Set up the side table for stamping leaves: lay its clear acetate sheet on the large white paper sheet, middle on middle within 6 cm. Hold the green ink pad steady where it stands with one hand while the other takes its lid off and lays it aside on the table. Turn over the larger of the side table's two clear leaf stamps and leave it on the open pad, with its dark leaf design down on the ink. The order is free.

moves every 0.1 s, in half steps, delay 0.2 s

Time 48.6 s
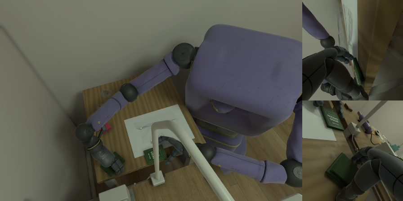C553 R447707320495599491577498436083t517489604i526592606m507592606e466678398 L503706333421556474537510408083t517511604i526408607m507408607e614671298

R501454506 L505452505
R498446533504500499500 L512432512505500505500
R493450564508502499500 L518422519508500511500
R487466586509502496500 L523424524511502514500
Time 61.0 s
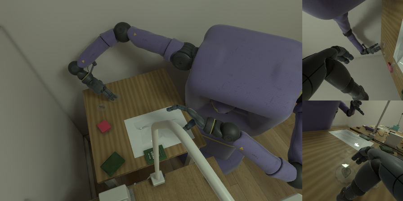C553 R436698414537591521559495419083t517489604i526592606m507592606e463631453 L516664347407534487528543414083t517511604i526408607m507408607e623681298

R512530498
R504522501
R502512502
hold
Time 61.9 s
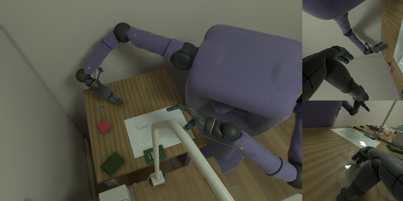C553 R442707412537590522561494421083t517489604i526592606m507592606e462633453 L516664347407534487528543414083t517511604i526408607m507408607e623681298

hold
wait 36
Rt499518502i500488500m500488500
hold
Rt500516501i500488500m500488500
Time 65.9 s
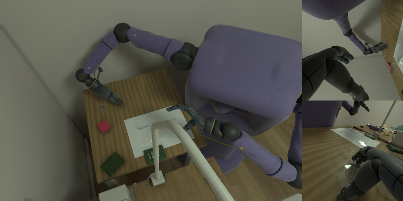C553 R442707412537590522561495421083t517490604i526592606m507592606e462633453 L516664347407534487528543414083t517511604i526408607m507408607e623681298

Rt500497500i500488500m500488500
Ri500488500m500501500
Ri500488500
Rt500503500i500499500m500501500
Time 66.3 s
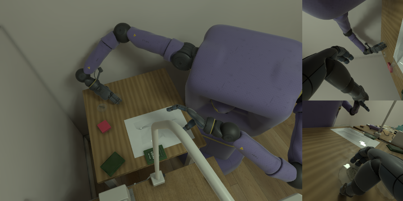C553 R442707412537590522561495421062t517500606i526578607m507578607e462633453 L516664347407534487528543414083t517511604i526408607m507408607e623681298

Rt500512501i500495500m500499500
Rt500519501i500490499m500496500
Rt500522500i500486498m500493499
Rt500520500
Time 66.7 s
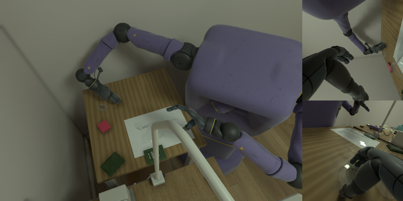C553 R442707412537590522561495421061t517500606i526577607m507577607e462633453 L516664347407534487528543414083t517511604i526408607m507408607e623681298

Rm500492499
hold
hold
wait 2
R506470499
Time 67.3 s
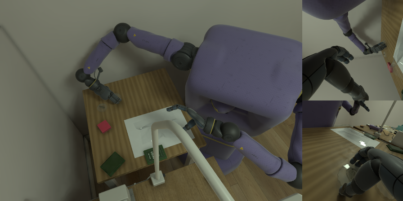C553 R442707412537590522561494421059t518501606i526576607m507576607e462633453 L516664347407534487528543414083t517511604i526408607m507408607e623681298

R511442494499498496500 L502496502500500502500
R530428474495498483500 L503492504506502509500
R550428450492500467500 L501488506509502517500
R563436436490500457500 L501486506512500520500
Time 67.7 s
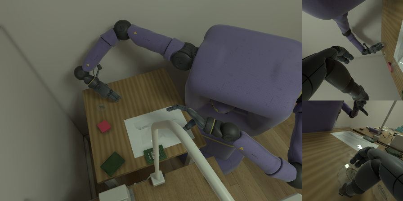C553 R443699411539589522561492421059t518501606i526576607m507576607e463630453 L516664347406533488527544414083t517511604i526408607m507408607e623681298

R571446432488500455500 L499484506513502524500
R575450431487500454500 L499484506515502524500
R573450430487498454500 L499484506515502524500
R569452434487498454500t498519499 L501484508512502522500
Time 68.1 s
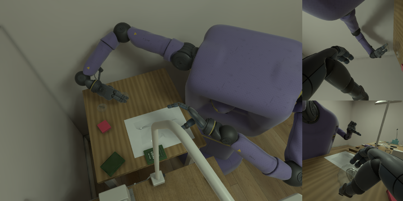C553 R457686396565574515555468423059t518501606i526576607m507576607e462633452 L515661348402519491518555419083t517511604i526408607m507408607e624688302

R566452439489500453500 L501486508512502522500
R561452444489500453500 L499486506512500520500
R557454447487500454500 L499486506512500520500
R554456451487500454500 L499486506510502521500
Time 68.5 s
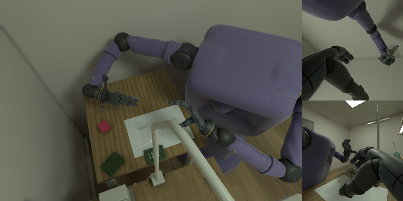C553 R470677383585552511542447427059t518501606i526576607m507576607e460645451 L515658349400505494508564424083t517511604i526408607m507408607e624694306

R553456454489500453500 L499488506510502519500
R551456454489500453500 L499488506511502518500
R551456454487500454500 L501488508511502518500
R553456456487500454500 L501488506510500519500
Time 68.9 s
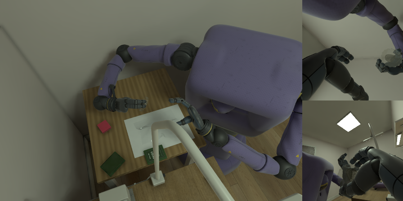C553 R482666372598520509521429432060t517501606i526576606m507576606e460661448 L514655351401491494498571429083t517511604i526408607m507408607e622698310

R551458456490500455500 L499486506510500519500
R544464461491500461500 L499488506509502515500
R535470471492502469500 L501490506506502513500
R527478481496502478500 L503492504506500509500
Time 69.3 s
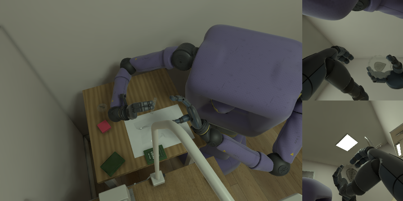C553 R493657362599486509495421439060t517501606i526576606m507576606e463677441 L513653352403478494487575436083t517511604i526408607m507408607e619701314

R516486489498500488500 L502494502
R508492497499500494500 L502496502500500502500
R504496499
hold
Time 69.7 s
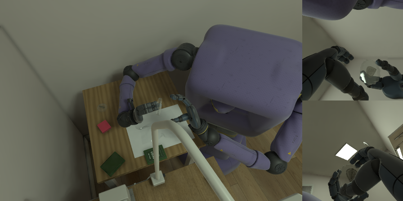C553 R498651357595469510480421442060t517501606i526576606m507576606e466685436 L513651352404472493482577439083t517511604i526408607m507408607e618702316

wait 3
R502498502
hold
hold
R502498502
hold
hold
L491496506
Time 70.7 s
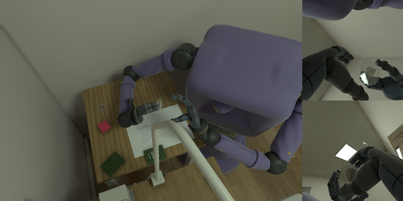C553 R498652356594469509480421442060t517501606i526576606m507576606e466686436 L513651352404472493481577439083t517511604i526408607m507408607e618701316

L477496510
L466494514e466480504
L462494515e462472501
L472496513e469476499
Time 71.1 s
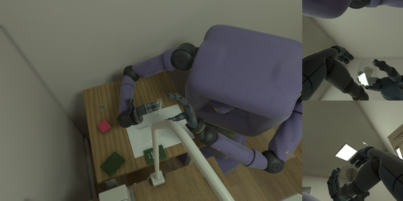C553 R498652356594469509480421442060t517501606i526576606m507576606e467686436 L509651354404472493481577439083t517511604i526408607m507408607e615701317

L483498509e482486499
Le489492498
L500496502
Rt497520500m501493500
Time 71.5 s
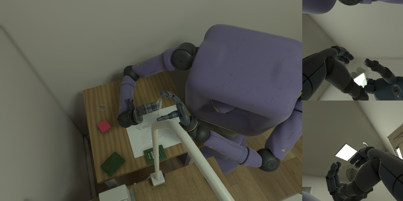C553 R498652356594469509480421442060t517501606i526576606m507576606e467686436 L503651356404472494481577439083t517511604i526408607m507408607e609697318

hold
Lt500491501i500506500m500506500
Lt500484501i500512500m500512500
Lt500485501i500512500m500512500
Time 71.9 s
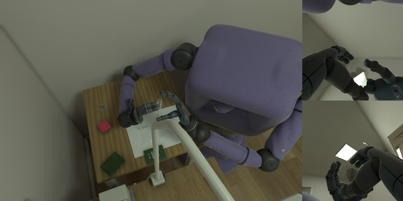C553 R498652356594469509480421442060t516501606i526576607m507576607e467686436 L503651356404472494481577439083t517511604i526408607m507408607e609696317

Li500512500m500512500
Lt500503500i500512500m500512500
Rt500519500m501493500 Li500499500m500512500
Lm500511500
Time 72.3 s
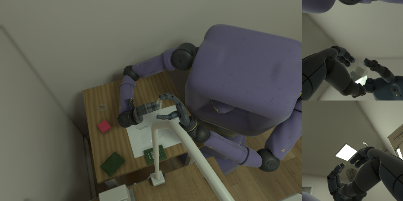C553 R498652357594469510480421442060t516501606i526576607m507576607e467686436 L503651356404472493482577439062t516499605i526422607m507422607e609696317

Lt501488501i500500499m500499500
Lt501481500i500504499m500502499
Lt501477500i500508499m500504499
Lt500481500i500510499
Lt501483500i500511499
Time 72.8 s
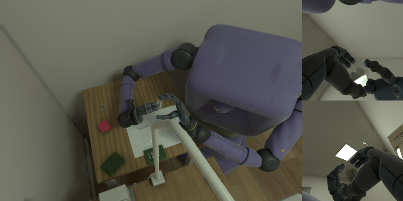C553 R498652356594469510480421442060t516501606i526576607m507576607e467686436 L503651356404472494481577439061t517501605i526424607m507424607e609696317

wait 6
Rt500510501i500493500m500497500
Rt499500500i500501500m500501500
Rt500498500i500502500m500502500
Rt500496500i500504500m500504500
Rt500490499i500511500m500512500
Rt500490498i500513500m500516499
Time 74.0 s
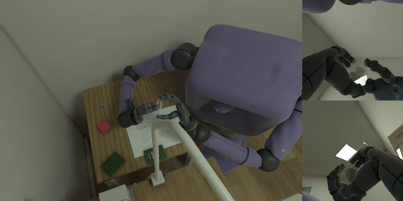C553 R498652357594469510480421442062t516500606i526577607m507577607e467686436 L503651356404472493482577439060t516499605i526423606m507423606e609696317

Rt501493499m500511500
hold
Ri500501500m500501500
hold
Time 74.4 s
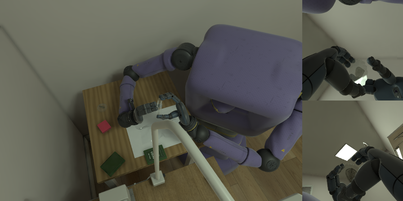C553 R498652356594469509480421442083t516489604i526591607m507591607e467686436 L503651356404472494481577439060t516499605i526423606m507423606e609696317

hold
hold
R483498505
R461498511 L504498499500500498500
R452498515 L508508497498500488500
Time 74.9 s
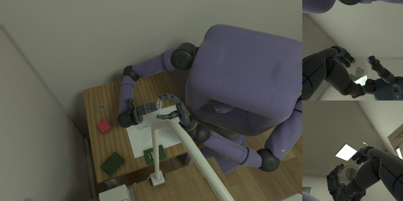C553 R498652356594469509480421442083t517489604i526592607m507592607e467686436 L503651356404472494481577439060t516499605i526423606m507423606e609696317

R456498514 L513518494496500476500e525500481
R473498509 L516528489494500465500
R492496503 L520534486490500457500
R500496502 L522540486489500453500t503483500
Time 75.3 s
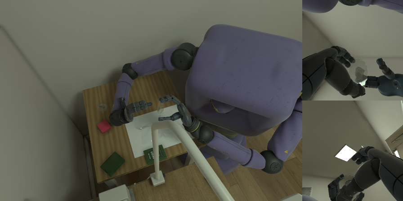C553 R488652359595469509480421442083t517489604i526592607m507592607e465683437 L505655355401484494491577437060t516499605i526423606m507423606e612697316

L520540488489500453500
R502498502 L518538489489500453500
L520540486489500451500
R502498502 L521542484489500451500
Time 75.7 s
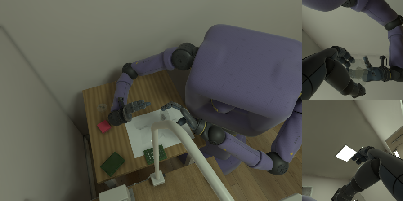C553 R487652359594469509480421442083t517489604i526592607m507592607e465682438 L508664351402518494517570431060t516499605i526423606m507423606e618701315

R502498502498498500500 L519542484489500453500
L519542484489500453500
R502498502500500500500 L521546484489500451500
L521548482489500451500
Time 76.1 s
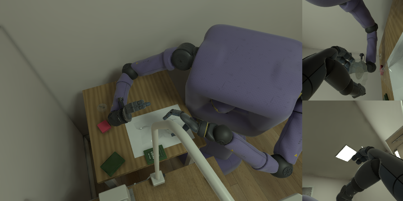C553 R487652359594469510480421443083t517489604i526592607m507592607e465683437 L512675348414551491540554426060t516499605i526423606m507423606e619698312

L521550482489500451500
R504496499 L523550480489500453500
L523550482490500455500
L519542484491500461500
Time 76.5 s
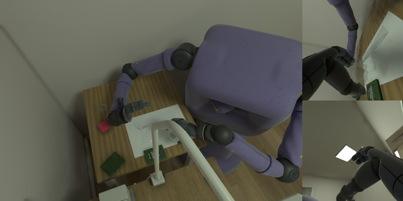C553 R487652359594469510480421442083t517489604i526592607m507592607e465683437 L516686344435574486554533422060t516499605i526423606m507423606e618689305

L514534489492500467500
L511522492494500479500
L507512495496500487500
L506504499
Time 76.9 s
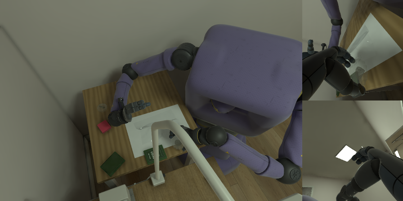C553 R487652359594469510480421442083t517489604i526592607m507592607e465683437 L521696340459589480560510421060t516499605i526423606m507423606e614682303

hold
hold
hold
L502514500
L502530498
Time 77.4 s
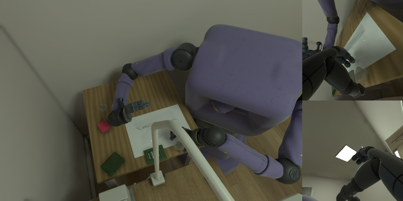C553 R487652359594469510480421442083t517489604i526592607m507592607e465683437 L522698339465591479561505421060t516499605i526423606m507423606e613681302

L504530497
L504518499
L502508502
hold
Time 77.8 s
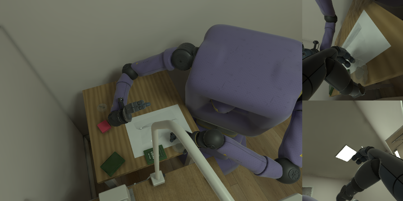C553 R487652359594469510480421442083t517489604i526592607m507592607e465683437 L522704339465591479561505421060t516499605i526423606m507423606e615684303

hold
hold
L502498502
L502502502
L502506500
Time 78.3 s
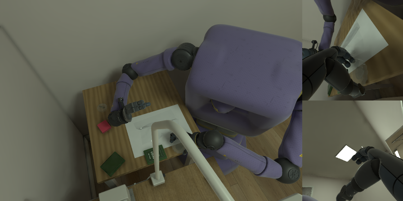C553 R487652359594469510480421442083t517489604i526592607m507592607e465683437 L522705339465591479561505421060t516499605i526423606m507423606e615684304

L502506500
L502506502
L504506501
L502496502
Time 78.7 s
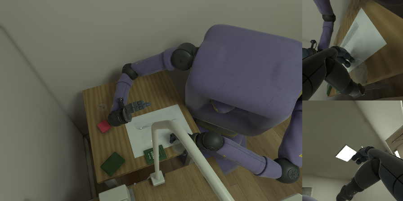C553 R487652359594469510480421442083t517489604i526592607m507592607e465683437 L522706339465591479561505421060t516499605i526423606m507423606e615685304

L502496502
hold
hold
hold
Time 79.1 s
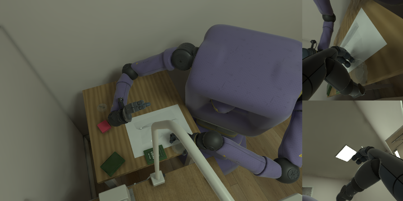C553 R487652359594469510480421442083t517489604i526592607m507592607e465683437 L522706339465591479561505421060t516499605i526423606m507423606e615685304

hold
Lt502487501i500508500m500504500
Lt501496500i500503500m500501500
Lt500501500i500499500m500499500
Lt500503500i500497500m500497500
Lt500505500i500495500m500495500
Lt501506500i500492500m500494500
Lt501503500i500495500
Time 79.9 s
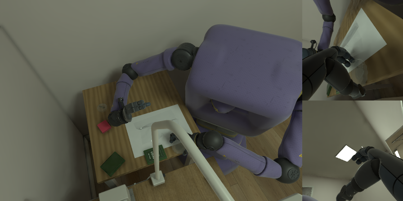C553 R487652359594469510480421442083t517489604i526592607m507592607e465683437 L522706339465591479561505421064t516501605i526422606m507422606e615685304

Lt501500500
hold
Lt500499500
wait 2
R504498501 L504470499
R508500497501500506500 L510442500
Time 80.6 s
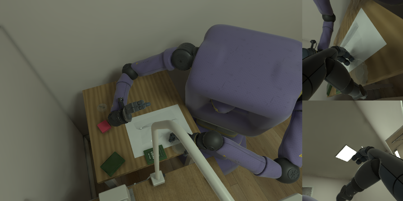C553 R487652359594469510480421442083t517489604i526592607m507592607e465683437 L522706339465591479561505421073t517504605i526416606m507416606e615685304

R520510486502496520500 L532430498
R534522473503494536500 L554434494
R543528468504494544500 L563444490
R543530468504494546500 L564454492
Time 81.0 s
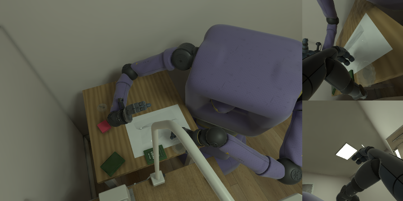C553 R488654358596475511485420442083t517489604i526592607m507592607e465683435 L525697339465591479561505421073t517504605i526416606m507416606e616681301

R539532470505494548500 L560462493
R538532473505494548500 L553468492
R538532475505492548500 L546472496
R536532477504492546500 L540474497
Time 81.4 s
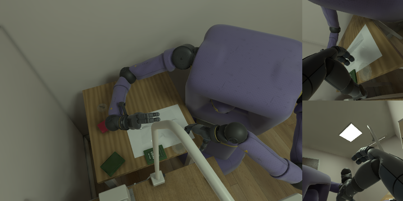C553 R497662351598508516516422439083t517489604i526592607m507592607e463680427 L538687336465591479561505421073t517504605i526416606m507416606e624677296

R535534479502492546500 L536476495
R535534479503492548500 L532480496
R535534479505492548500 L530482497
R537536481505492548500 L526484499
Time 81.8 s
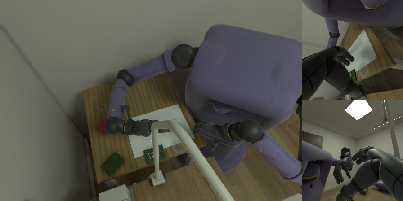C553 R504671345589540523545435439083t517489604i526592607m507592607e461677420 L546682335465591479561505421073t517504605i526416606m507416606e630675293

R537540481504492546500 L522486498
R537544481504492546500 L518488499
R539548479502492546500 L512492500
R541550478502492546500 L508494501
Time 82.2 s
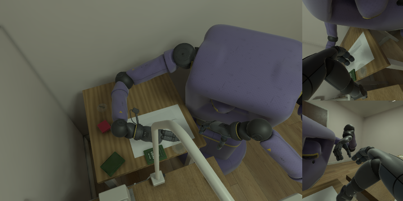C553 R511680341568567530569458441083t517489604i526592607m507592607e460673412 L552679334465591479561505421073t517504605i526416606m507416606e634674292

R536544483503494540500
R528536487502494532500
R521524492500496520500
R513512496500498512500
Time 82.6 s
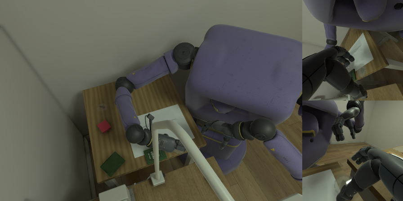C553 R518692337540584536582485445083t517489604i526592607m507592607e462671402 L553678334465591479561505421073t517504605i526416606m507416606e635673292

R506504499
R502500502500500502500
hold
hold
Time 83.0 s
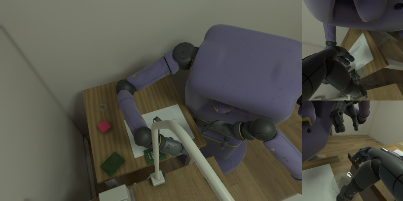C553 R521696335530588537584494446083t517489604i526592607m507592607e463671398 L553678334465591479561505421073t517504605i526416606m507416606e635673292

R510512508
R515530516
R515540516
R510538510
